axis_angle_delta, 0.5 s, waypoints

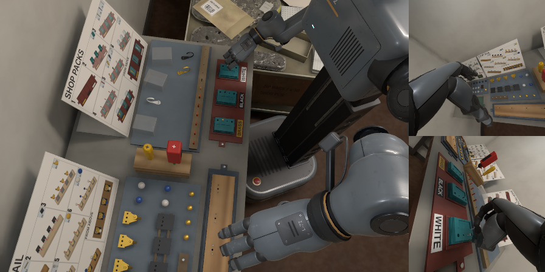R 239 -264 49, 38 -21 -90, 84 48 25, 0, tips 17 38 107, 24 51 109, 6 45 66, -13 42 59. L 499 348 558, 0 0 -100, -100 0 0, 96, tips 17 13 122, 29 -106 123, 6 -107 125, -18 -107 121. Base. Camera 628 347 1097, -17 -32 -93, -94 34 6

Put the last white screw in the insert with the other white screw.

right position: -0.9 0.1 -1.3; rotation: 0.10 -0.33 0.94 1.7; thumb: 0.0 0.3 -0.1; index: 0.0 -0.2 -0.2; middle: 0.0 -0.1 0.0; ring: 0.0 0.0 0.0
left position: 0.1 -0.1 0.0
base: 0.0 0.0 0.0
